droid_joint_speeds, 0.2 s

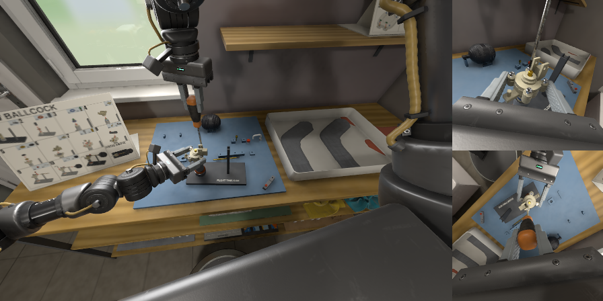R joints 144 -3 -131 91 -44 54 -140, 504 -37 1157, 0 0 -100, 56 83 0, 28. L joints 60 39 -90 125 2 -26 -117, 488 -10 966, 46 -86 -22, -88 -47 0, 72. Torso joints 706. Base. Head -16 50. Camera 124 -21 1398, 62 -18 -76, -28 -96 0

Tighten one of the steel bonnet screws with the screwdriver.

[-0.02, 0.00, -0.01, 0.00, 0.01, -0.02, 0.00, 1.00, 0.00, 0.00, 0.00, 0.00, 0.00, 0.00, 0.00, 0.44, 0.000, 0.000, 0.000, 0.00, 0.00, 0.00]
